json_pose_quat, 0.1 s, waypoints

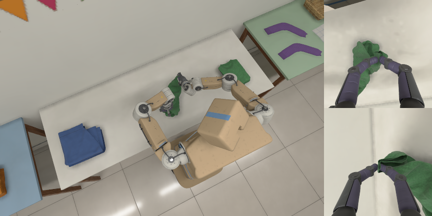R 589 -72 170, 82 -8 -57, -57 5 -82, 0, tips 0 -7 147, 0 8 148. L 380 134 148, 1 0 -100, 16 99 0, 0, tips 0 10 144, 0 -6 144. Base. Camera -28 330 1512, 30 -12 -94, -43 -90 -2
{"right": {"position": [0.589, -0.072, 0.170], "rotation": [0.312, -0.596, 0.655, -0.344], "gripper": 0.000, "thumb": [0.000, -0.007, 0.147], "index": [0.000, 0.008, 0.148]}, "left": {"position": [0.380, 0.134, 0.148], "rotation": [0.004, 0.082, 0.997, 0.001], "gripper": 0.000, "thumb": [0.000, 0.010, 0.144], "index": [0.000, -0.006, 0.144]}, "base": [0.000, 0.000, 0.000]}

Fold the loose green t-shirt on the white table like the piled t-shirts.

{"right": {"position": [0.589, -0.073, 0.170], "rotation": [0.309, -0.597, 0.658, -0.340], "thumb": [0.000, 0.021, 0.130], "index": [0.000, -0.030, 0.122]}, "left": {"position": [0.379, 0.133, 0.148], "rotation": [0.004, 0.080, 0.997, 0.001], "thumb": [0.000, -0.009, 0.134], "index": [0.000, 0.021, 0.127]}}
